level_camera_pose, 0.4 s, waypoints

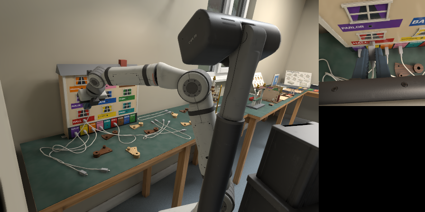R -323 298 786, -45 75 49, 74 0 67, 11. Base. Camera 1246, 3 32 95, 100 -9 0
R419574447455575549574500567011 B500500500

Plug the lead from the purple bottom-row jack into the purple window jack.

R418575448455575549574500567000
